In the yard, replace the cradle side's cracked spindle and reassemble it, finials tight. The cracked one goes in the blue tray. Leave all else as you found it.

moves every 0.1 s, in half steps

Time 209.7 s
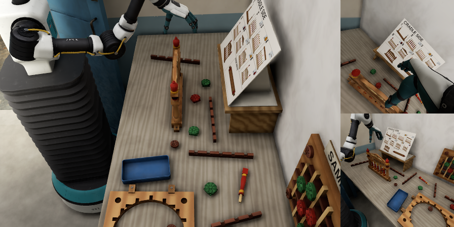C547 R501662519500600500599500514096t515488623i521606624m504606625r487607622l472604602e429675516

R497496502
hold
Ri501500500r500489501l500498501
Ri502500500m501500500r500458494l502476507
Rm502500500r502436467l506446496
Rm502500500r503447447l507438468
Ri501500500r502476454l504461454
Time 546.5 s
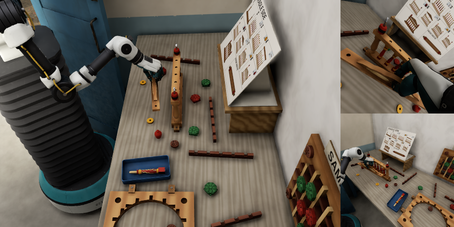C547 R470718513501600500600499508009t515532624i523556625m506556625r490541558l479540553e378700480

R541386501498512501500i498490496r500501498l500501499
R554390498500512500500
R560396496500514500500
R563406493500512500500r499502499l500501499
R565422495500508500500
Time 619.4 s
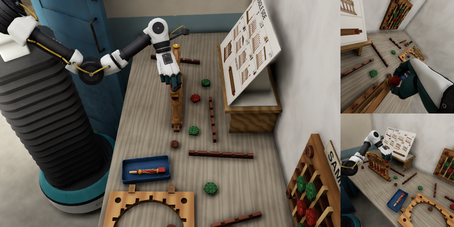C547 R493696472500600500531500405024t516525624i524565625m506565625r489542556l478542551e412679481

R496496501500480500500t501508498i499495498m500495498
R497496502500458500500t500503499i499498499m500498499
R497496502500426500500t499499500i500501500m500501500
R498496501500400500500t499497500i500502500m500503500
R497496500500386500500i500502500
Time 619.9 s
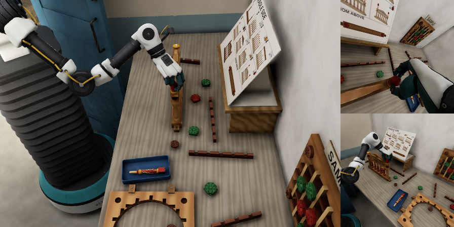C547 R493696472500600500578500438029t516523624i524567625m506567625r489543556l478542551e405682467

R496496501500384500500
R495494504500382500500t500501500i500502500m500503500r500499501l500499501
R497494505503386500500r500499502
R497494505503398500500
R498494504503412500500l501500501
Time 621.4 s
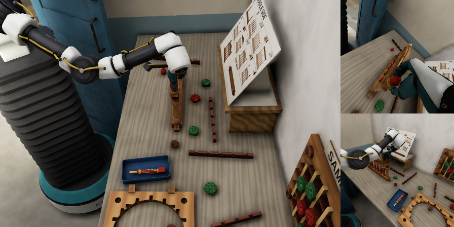C547 R493696472500600501486499599031t515524624i524570625m506570625r490539563l478540557e420657455

R492494503498460501500r500500502l500500501
Rr500500502l500500501
Rr500501501
Rt500502500r500501501l501499502
Rl500499501
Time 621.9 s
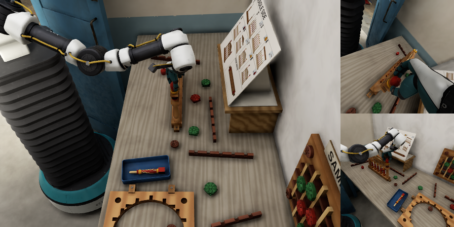C547 R493696473500600500475500597032t515523624i524570625m506570625r490540565l479539559e425653462

Rl500499501
Rt500499500i500496500m500495500r500500501
R496496501500504500500
R494496499500510500500i500496500m500495500
R494496499499522498500i500496500m500495500
R496496498499538498500i500496500m500499500
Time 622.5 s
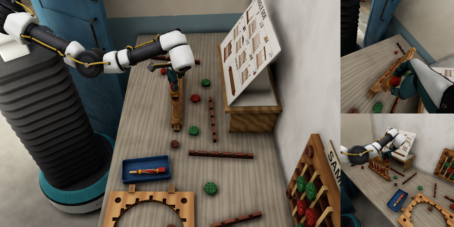C547 R493696473500600500482500598028t515522624i524566625m506565626r490540566l478539560e423655459

R496496498499562498500t500501500i499500500m500499499
R496496498500580500500t500506499i499499499m500497498r500501499l501500499
R496496498502586499500t501510498i499496498m500494497r500500497l501500497
R497496500502586499500t501511498i499494499m500493498
R496496501502584499500r500500497
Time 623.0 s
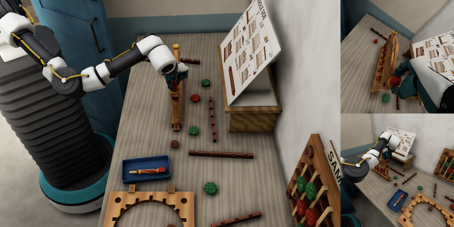C547 R493696472499600499546501589025t515526624i524566625m506566626r490540564l479539557e407657436

R496496501502582499500i499494499m500492498r500500497l501501497
R497496502500576497500t501508498m500492497r500500497
R497496502499578498500m500491497r500500497
R497496502500582500500r500500497l500500498
R496496501500586500500
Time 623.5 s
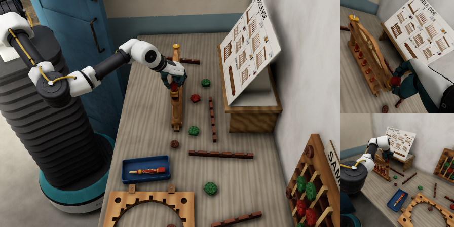C547 R493696472499600500593501537025t514526624i524565625m507567626r491540560l479540554e399656428

R496496501499592498500r500501497l500500498
R497496500499600498500
R497496500499604498500
R496496501498606501500t501508498r499501499l500501499
R494496499498604501500
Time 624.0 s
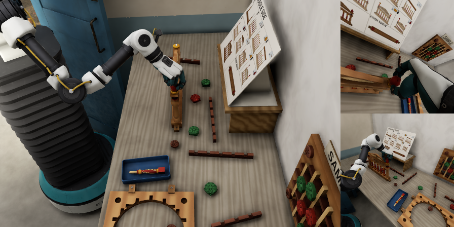C547 R493696472500600501589500454025t516526624i524565625m507566626r491541557l479540552e402680455

R494496499498604501500
R494496499498604501500m499493497r500502499l500501499
R494496502498588501500
R494496502496552501500
hold
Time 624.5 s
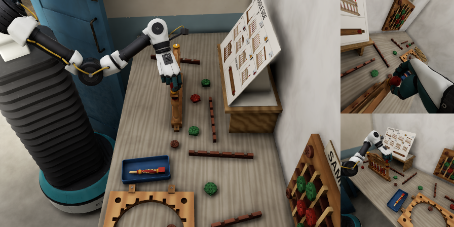C547 R493696472500600500533500406025t516525624i524565625m506565625r490543556l478542551e412679480

hold
R494494502500482500500t500508499i499496499m500495498
R494496502500458500500t500503499i500498499m500498499
R496496501500426500500t499499500i500501500m500501500
R496496501501400502500t499497500i500502500m500503500
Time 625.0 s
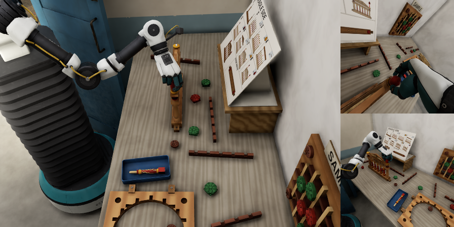C547 R493696472500600500556500417026t517525624i524566625m506566625r490543556l478542551e408681473

R496496501500384500500m500502500
R497496502500382500500
R497496505500382500500t500502500
R497494505501384502500
R495494507503394500500
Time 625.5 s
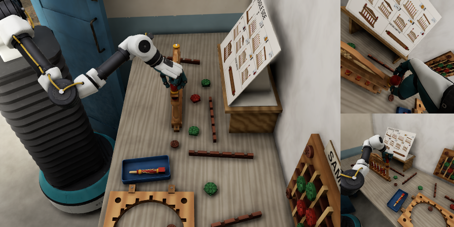C547 R493696472499600499600501505029t516524624i524569626m506568625r490543556l478542551e398667435

R498494507503410500500
R499494506503418500500i500497499
R500494503503422500500
R498494501502424499500
R498496501502422499500m500498499
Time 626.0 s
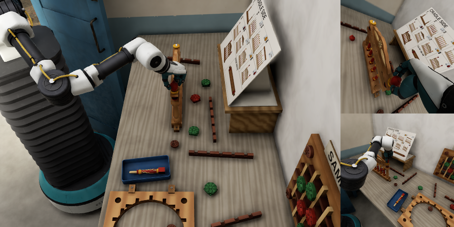C547 R493696472499600499571501571028t516525624i524567625m506569626r490543556l478542551e401654429

R499498498500420500500i500500501
R498496501500414500500
R497496502500414500500m500498500
R497496502500418500500
R497498502500424500500i500500499
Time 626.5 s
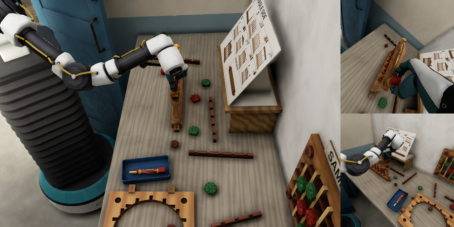C547 R493696472500600500505500600028t516525624i524568626m506568625r490543556l478542551e416658449

R494496502498436501500
R492496503498460501500
Rm500501500
R494496499t499502499
hold
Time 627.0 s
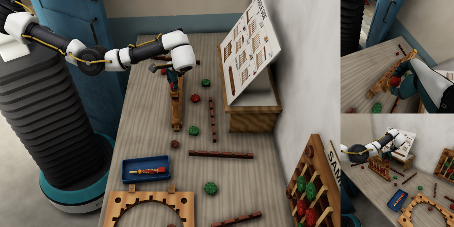C547 R493696473499600501475499597029t516523624i524568625m506567625r490543556l478542551e425653462

Rt499503499
hold
Rt499499501i499496501m501495500r500497510l501497509
R496496501499504498500t499498501i499496500
R496496501499510498500i499495500m500495500
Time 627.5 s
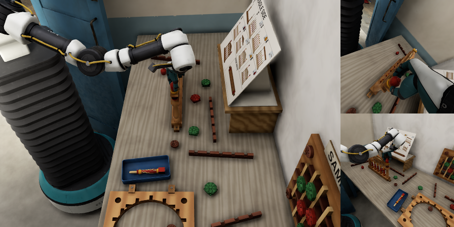C547 R493696473500600500477500597028t515522625i524565626m507565626r490540565l479539558e425653462

R496496498500522500500t500501500i500498500m500499500
R495496497500538500500t500506499i500497499m500497499l500501500
R495496497499562498500t501511498i499495498m500496498r500500498l500501498
R495496497499582498500t501513497i499493498m499494497r500500497l501500497
R496496498502588499500t501511498m499493497l501500497
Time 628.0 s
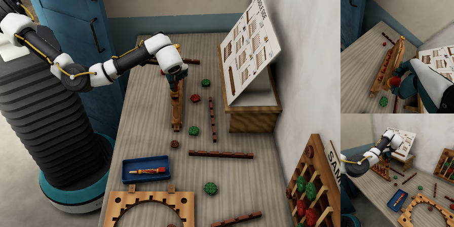C547 R493696472500600499525501597025t514525624i524565626m506566626r490540564l479539557e413659445

R496496498502586499500t501509498m499492497r500500497
R496496501502584499500r500500497l500500497
R496496501502580499500
R496496501502576499500t502509498r500500497l500500498
R496496501500578500500r500501497l500501498
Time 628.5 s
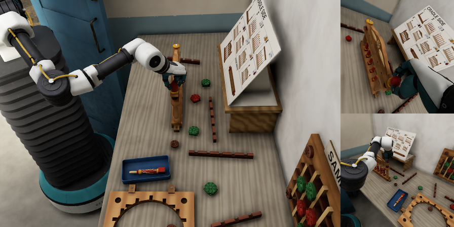C547 R493696472500600500582500557024t514526624i524565626m506566626r490540560l479539554e400653427

R496496501500582500500
R496496501499586498500
R496496501499592498500t503509498r499501498l500501499
R496496501499600498500
R494496499500604500500
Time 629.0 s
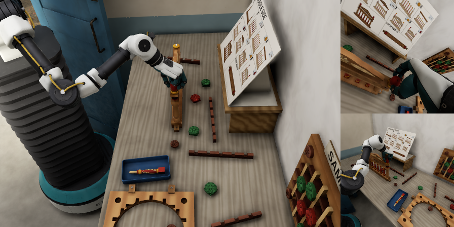C547 R493696472500600501599500488024t515525624i524565626m506565626r490541557l479541552e399671440

R496496501498604501500t501509498i498492497m500492497r500501499l500501499
R496496501498604501500
R494496502498602501500
R494496502498604501500
R494494502497588502500
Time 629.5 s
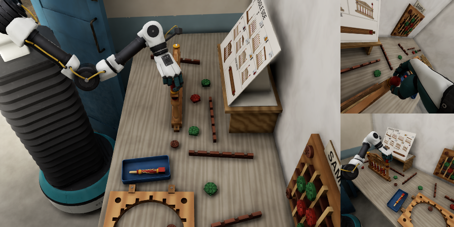C547 R493696472500600501545501411024t516525624i524564625m506564625r490542556l478542551e409681474

R494494502497552502500
R494494502497518500500
R494494502
hold
R496496501
hold
Rt499510498i499492498m500494498r500501500
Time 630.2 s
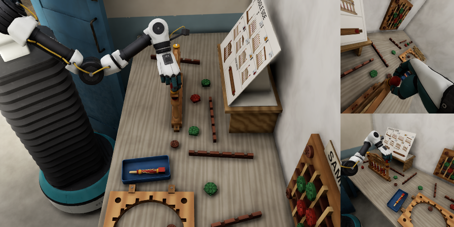C547 R493696472500600500531500405024t516525624i524564625m506564625r490542556l478542551e412679481

hold
Rt499509498i499493498
R497494502500488500500t500504499i499497499m500497499
R495494504500470500500t500499500i499500500m500501500r500499500
R495494504500440500500t500498500i500502500m500502500
R496496501500410500500t500497500i500502500m500502500
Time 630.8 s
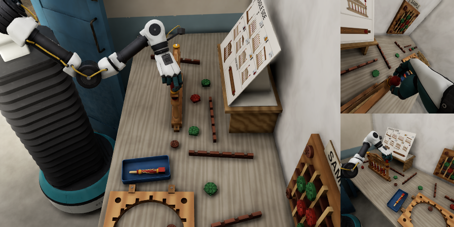C547 R493696472500600500551500414028t516524624i524567626m506566626r490542556l478542551e409681475

R497496500500390500500t500498500
R497496500500384500500t500501500
R497496502501382502500
R497496505501384502500
R495494507503392500500
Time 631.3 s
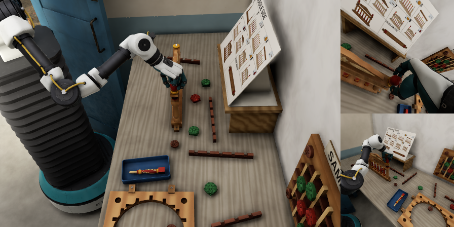C547 R493696472499600498600500497029t516524624i524569626m506567626r490542556l478542551e399670438

R497494505504406499500
R498494504503418500500i500498499m500499499
R500496503503420500500i500498499
R500496500503422500500i500498499
R499496498501424502500m500497499
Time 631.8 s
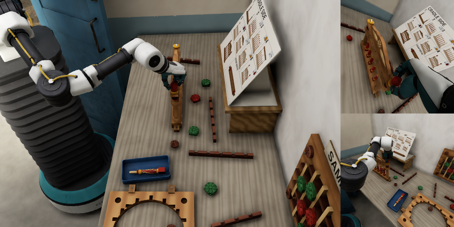C547 R493696472500600499573501568029t516524624i524567625m506569625r490542556l478542551e401653428

R500496500500422500500i500500501
R498496501500414500500
R498496501500412500500
R497496502500418500500
R497496502500422500500i500500499
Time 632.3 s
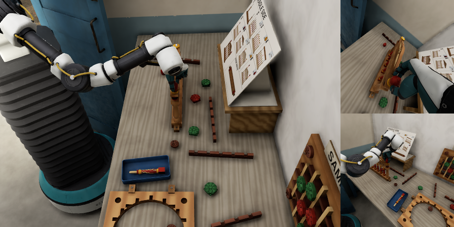C547 R493696472500600500510500600028t516524624i524568626m506567625r490542556l478542551e415658448

R496496501500428500500i500500499
R492496503498452501500m501499500
Rm500500501
Rm500501501
hold
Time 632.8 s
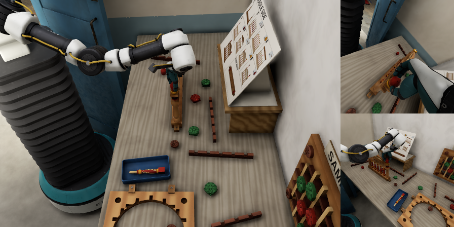C547 R493696473500600500475499597030t516522624i524568625m506567626r490542556l478542551e425653462

Rm500501500
R496496501t500502500
Rt499501500i500497500m501494499r500498510l501497509
R496496501500502500500t499500500
R496496501500506500500i500496501
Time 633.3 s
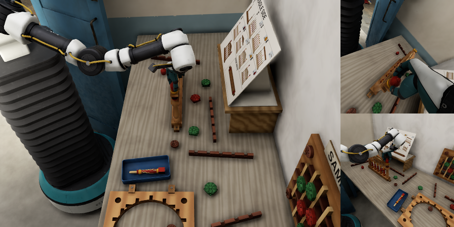C547 R493696473499600500476500597028t516522624i524565625m507565626r490540565l479539559e425653462

R494496499499518498500i500496501m500501500
R496496498499532498500i500495500
R495496497499556498500t500504499i499499499m499497499
R496496498502576499500t500508499i499497498m499494498r500501498l500501498
R496496498502586499500t501512498i498495498m499492498r500500497l501500497
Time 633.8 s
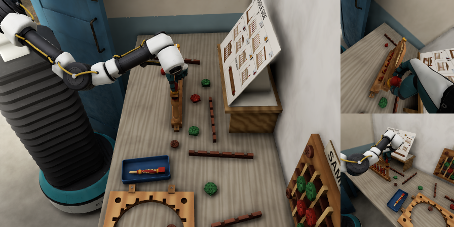C547 R493696472500600499520501598026t515525624i524565625m506566626r490540565l479539559e415659447

R497496500502588499500i499494498m500492497
R496496501502586499500i499493498r500500497l501500497
R496496501502582499500m500491497r500500497
R496496501502580499500l500500497
R497496502500580500500r500500497l500500498
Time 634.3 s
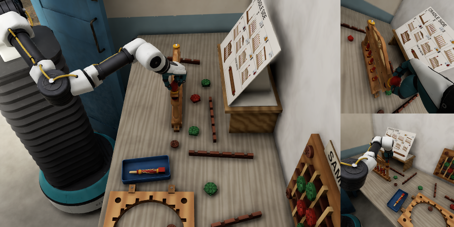C547 R493696472500600500581500559024t515526624i524565625m506566626r490540561l479539555e400653428

R497496502500582500500
R496496501499584498500r500501497l500501498
R496496501499592498500
R496496501499598498500
R496496501500604500500r499501498l500501499
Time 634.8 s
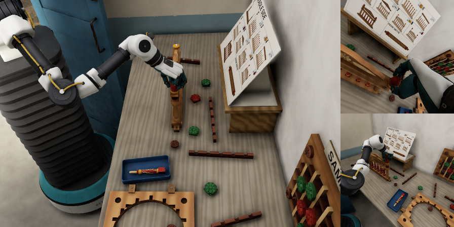C547 R493696472500600501599500483024t515526624i524565625m506566626r491541558l479540552e399670439

R494496499500604500500
R494496499498604501500
R496496501498604501500t500509498r500502499l500501499
R496496501498604501500
R494496502497596500500
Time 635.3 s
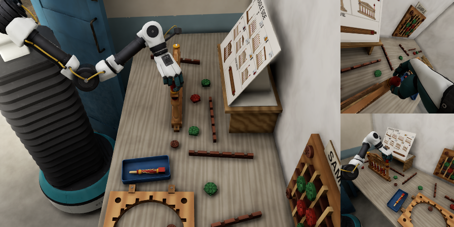C547 R494696472500600501547501412024t516525624i524564625m506565626r490543556l478542551e408681473

R494496502496558501500
hold
hold
R494496502500498500500t500509498i499495499
R494496502500482500500t500504499i499497499m500496498
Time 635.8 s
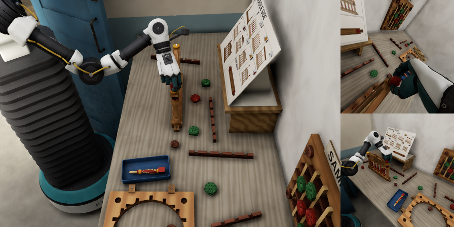C547 R493696472500600500534500406025t516525624i524565625m506565626r490543556l478542551e412679481

R494496502500460500500t500499500i500500499m500501500
R494496502500428500500t499497500i500502500m500503500
R497496502500400500500t499497500i500503500m500503500
R498496501500386500500m500502500
R498496501500382500500t500501500
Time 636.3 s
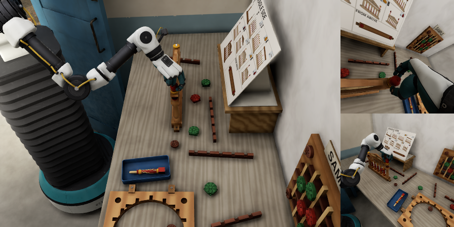C547 R493696472500600499589500455031t516522624i524568625m506568626r490543556l478542551e403681459

R497494502500382500500t500501500i500501500m500503500r500499502l500499501
R495494507503384500500i500501500r500497503l501498503
R495494507503398500500r500497504l501497503
R498494504503412500500l501498503
R500494503503420500500i499500500m500499499r500500502l500500502
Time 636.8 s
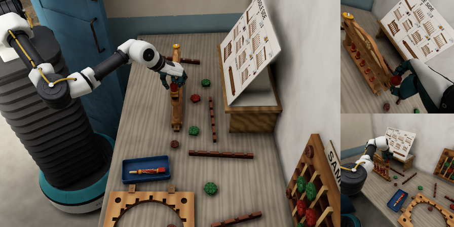C547 R492696472499600499590501544032t516523624i524570625m506572626r490540560l479539554e398657428

R501494502503422500500l500500501
R503496500502424499500r500500501l500500501
R500496500500422500500r500500501l500500501
R500496500500418500500r500500502l501500502
R498496501500412500500r500500502
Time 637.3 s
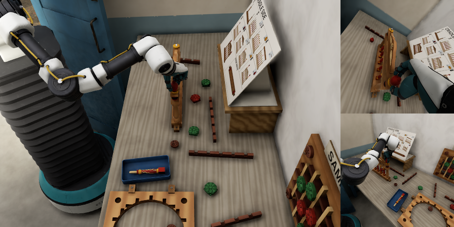C547 R493696472500600500540500592032t516523624i523570625m506570625r490540562l479539556e406657435

R498498504500414500500r500500502
R498498504500420500500t499500500r500500502l500500502
R497496502498424501500r500500502
R494496502498438501500r500500502
R492494503498464501500l500500501
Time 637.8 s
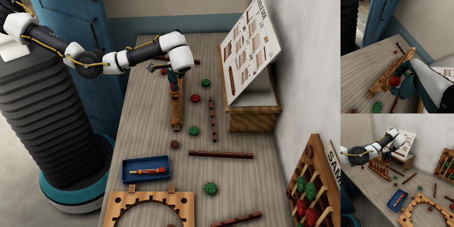C547 R493696473500600501477499597033t515522624i523570625m506570625r490540565l479539559e423654459

Rt500501500r500500501
hold
hold
Rt500502500
hold
Rt500501500i500495500m500496500
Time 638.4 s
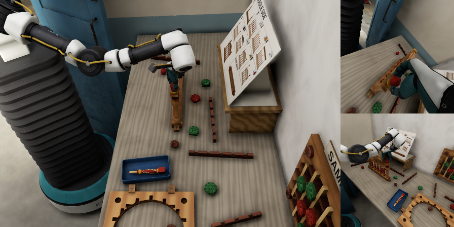C547 R493696473500600500475500597032t515523624i523570625m506570625r490540566l479539559e425653462

R496496501500502500500
R496496501500510500500i500495500m500496500
R494496499500524500500i500495500m500496500
R496498498499542498500i500499500m500496500
R496498498499564498500i500498500m500501500
